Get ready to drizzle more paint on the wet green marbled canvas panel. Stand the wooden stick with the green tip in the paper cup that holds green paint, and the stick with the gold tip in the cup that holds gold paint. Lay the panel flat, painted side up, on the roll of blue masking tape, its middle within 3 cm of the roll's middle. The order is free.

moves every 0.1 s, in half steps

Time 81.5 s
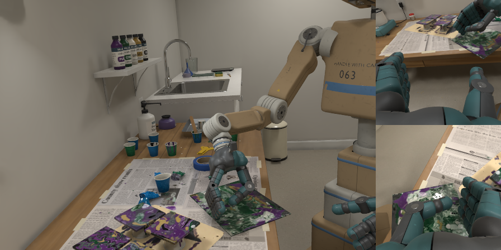C516 R523626467513572431402500481024t500518659i543568685m514568685r486568685l457568685e576582569 L584620418410542511516508598156t500597680i543407683m514407683r486407683l457407683e712596458

hold
Ri500498499m500498499r500498499l500498499
Ri500502498m500502498r500502498l500502498
Ri500504497m500504497r500504497l500504497
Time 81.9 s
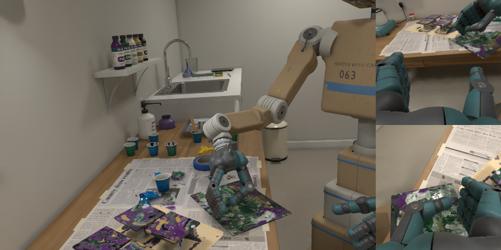C516 R523626467513572432402500481022t500518659i543566684m514566684r486566684l457566684e576582569 L584620418410542511516508598156t500597680i543407683m514407683r486407683l457407683e712596458

Ri500505497m500505497r500505497l500505497
Ri500506498m500506498r500506498l500506498
Ri500505499m500505499r500505499l500505499
R502496502500498500500i500502501m500502501r500502501l500502501
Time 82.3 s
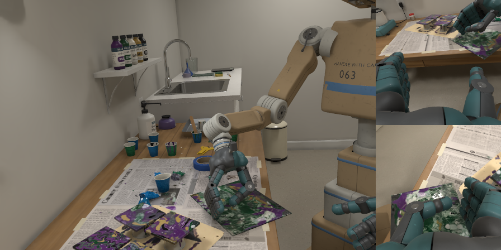C516 R523626467514572432402501481028t500518659i543572682m514572682r486572682l457572682e576582569 L584620418410542511516508598156t500597680i543407683m514407683r486407683l457407683e712596458

R510496494500496500500i500496503m500496503r500496503l500496503
R519496485500494500500i500496503m500496503r500496503l500496503
R529496477500492500500i500495503m500495503r500495503l500495503
R535498474500488500500i500494502m500494502r500494502l500494502
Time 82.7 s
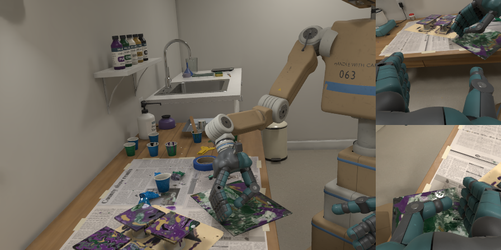C516 R527626464516572432403500477026t500518659i543569685m514569685r486569685l457569685e576581566 L584620418410542511516508598156t500597680i543407683m514407683r486407683l457407683e712596458

R539498472498488500500i500494501m500494501r500494501l500494501
R541498476498488498500i500498499m500498499r500498499l500498499
R543496486500486498500i500504497m500504497r500504497l500504497
R544496494500484498500
